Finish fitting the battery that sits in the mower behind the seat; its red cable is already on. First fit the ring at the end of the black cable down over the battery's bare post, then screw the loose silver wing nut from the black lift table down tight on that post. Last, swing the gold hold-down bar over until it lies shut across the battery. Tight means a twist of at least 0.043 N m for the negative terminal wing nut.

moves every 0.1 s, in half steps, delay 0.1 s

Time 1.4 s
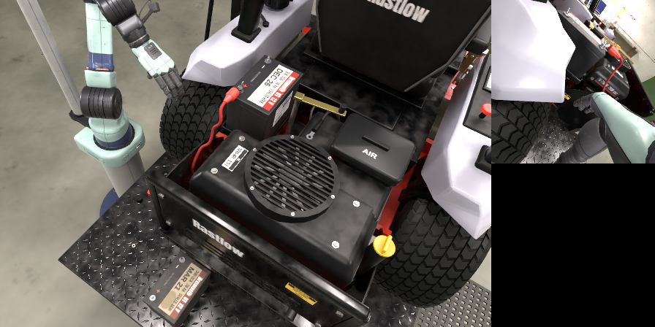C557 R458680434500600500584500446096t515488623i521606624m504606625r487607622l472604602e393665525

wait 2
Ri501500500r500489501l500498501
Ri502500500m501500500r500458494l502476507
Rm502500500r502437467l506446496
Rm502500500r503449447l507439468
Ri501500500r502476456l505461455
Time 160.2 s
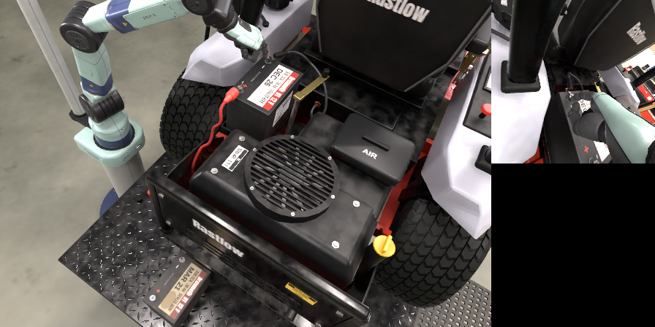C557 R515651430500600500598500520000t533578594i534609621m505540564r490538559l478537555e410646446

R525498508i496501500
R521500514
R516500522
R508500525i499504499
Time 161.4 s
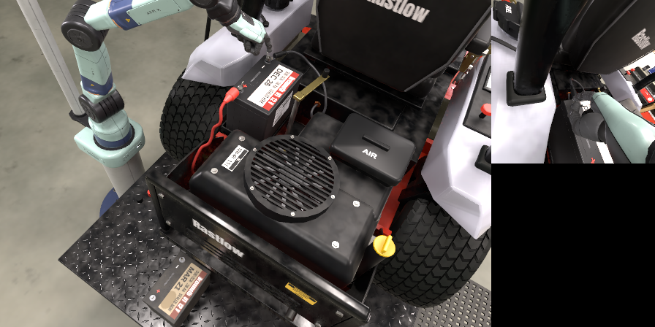C557 R516650437500600500598500520000t533578594i530615619m505540564r490538559l478537555e409646448

R511468485i500496502
R520470474i498497501
R527476466i498498501
R522486474
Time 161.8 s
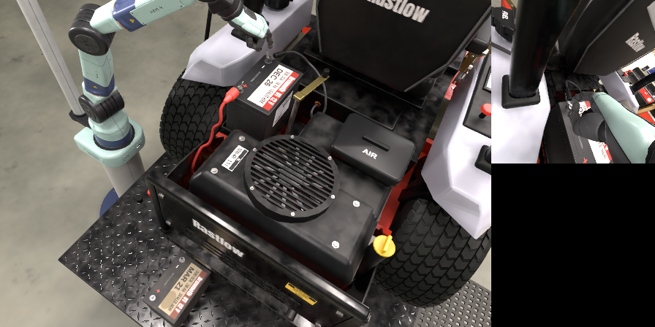C557 R518645434500600500598500520000t533578594i530610621m505540564r490538559l478537555e417649444

R513494485
hold
hold
hold
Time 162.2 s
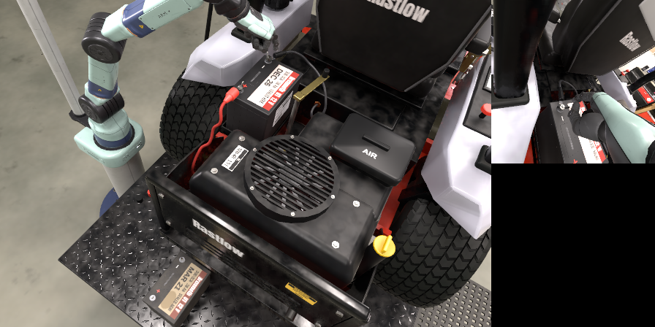C557 R520644431500600500598500520000t533578594i529610621m505540564r490538559l478537555e421650442

R508498503504510500500
R516496503510518503500
R524494504516528503500
R530492505518534506500
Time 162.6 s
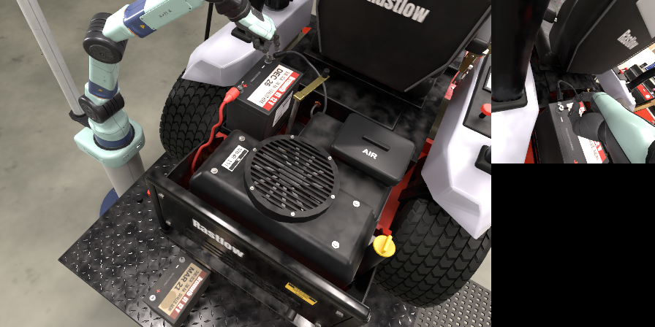C557 R522644432499600503599501514000t533578594i529610621m505540564r490538559l478537555e424651442

R531492509520538506500
R533494513520538504500
R531498517518540502500
R530502521518540500500
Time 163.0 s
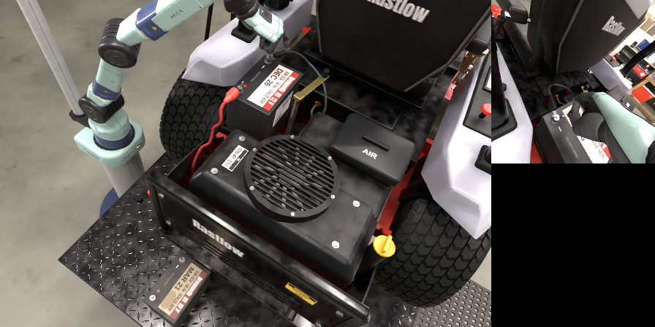C557 R527642434498599515600503492000t533578594i529610621m505540564r490538559l478537555e432654443

R528504525516540499500
R528506527516540497500
R528506529516540497500
R527506531516540497500
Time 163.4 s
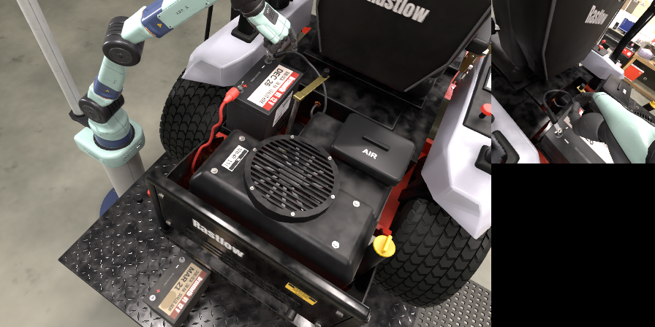C557 R533643438504597525595505468000t533578594i529610621m505540564r490538559l478537555e431653447

R528508529516540499500
R527506531514540497500
R528506529514540497500
R525506530514540497500
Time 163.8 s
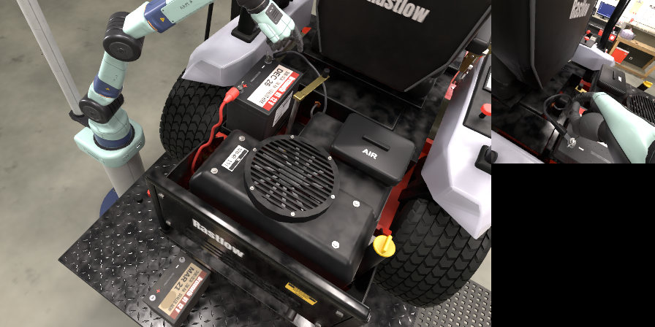C557 R538644444512594532584508446000t533578594i529610621m505540564r490538559l478537555e432653451

R524504524514534499500
R518504522512528499500
hold
R505502507
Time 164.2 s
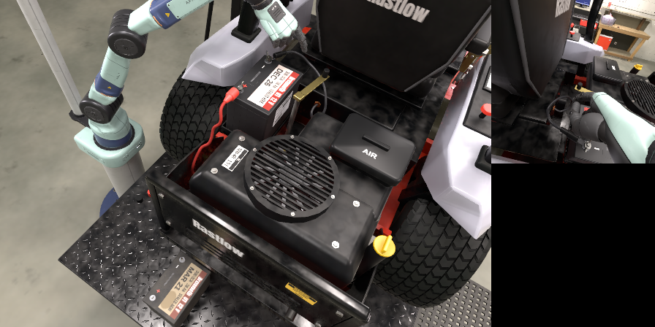C557 R542645448520591537572512431000t533578594i529610621m505540564r490538559l478537555e434654454

R502500500500502500500
hold
R500500500
hold
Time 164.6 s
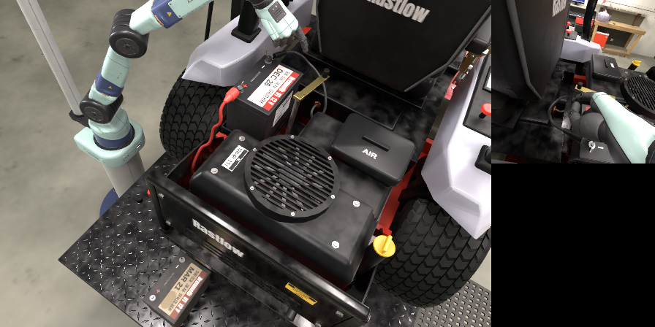C557 R543645449520591537570512430000t533578594i529610621m505540564r490538559l478537555e434654454

Rt500494508i498499500
Rt497474523i493498502m501501503r500500501
Rt490437532i492495503m501501505r500501504l501501501
Rt486430523i490495502m501503508r500500503l501501503
Rt486437507i493497501m500502506r500502505
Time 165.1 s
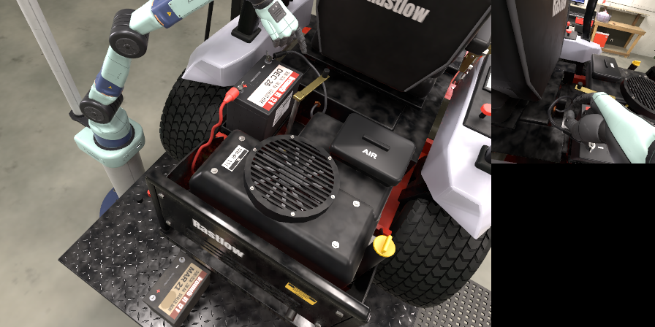C557 R543645449520591537571512430020t528539624i522607624m506541568r490538561l478538556e434654454

Rt491464497i495500500m500502505
Rt495481496r500501503l500500501
Rl500500501
Rt499506500i500495501r500500501l500501502
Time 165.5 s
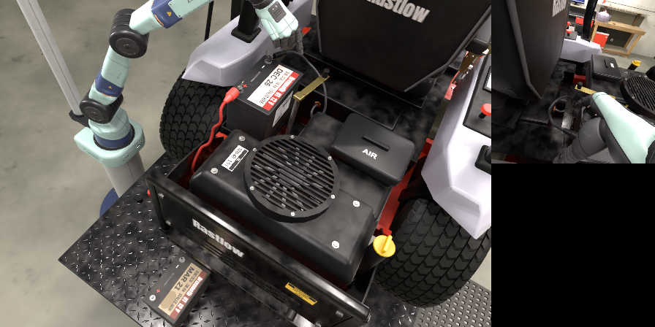C557 R543645449520591537571512430069t516490624i515605624m506543574r490540565l478538558e434654454

R500502500t500512501i500488501
R500504500t500514501i500488501
R500506500t500512500i500491499
R500508500t500512500i500491500
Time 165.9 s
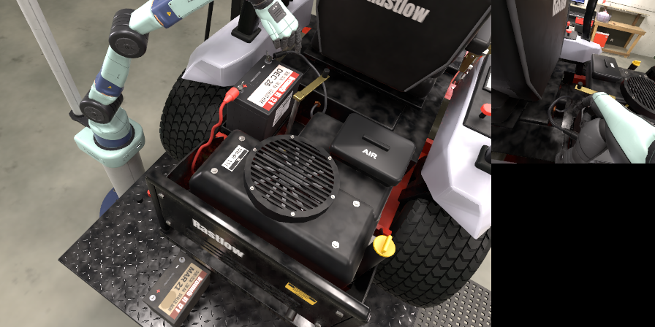C557 R543645449520591537571512430051t515502625i515592626m506543574r490540566l478539560e434653454

R500510500t500512500i500489500
R500512500t500512500i500488500
R500512500t500510500i500489500
R500512500t500509500i500488500
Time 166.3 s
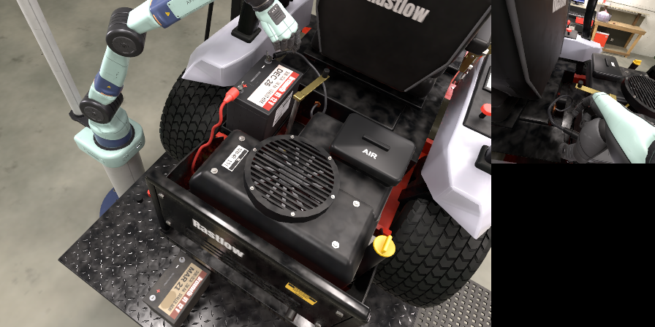C557 R543647449520591537571512430030t515516625i515579626m506543574r490540566l478539560e432652454

R500512500t500508500i500488500
R500512500t500509500
R500512500t500503500i500494500
R500512500t500504500i500496500
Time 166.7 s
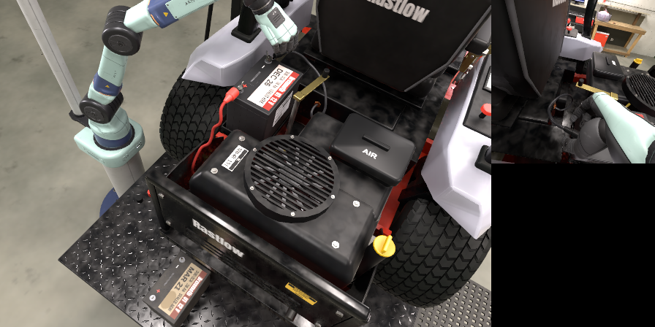C557 R543649449520591537571512430013t515526625i515566626m506543574r490540566l478539560e429651454

R500512500t500504499i500495499
R500512500t501515496i502486496m500500498r500501498l501500498
R500512500t500504499i500495499m500501500r500501500l501500499
R500512500t500498501i499504501r500500501
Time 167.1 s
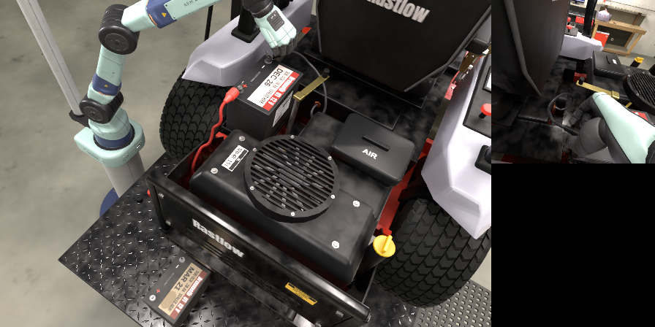C557 R543651449520591537571512430000t516535623i517556624m506543573r490540565l479539559e428651454

R500512500t499494502m500500501l500500501e491496493
R500510500
R500508500
R500508500
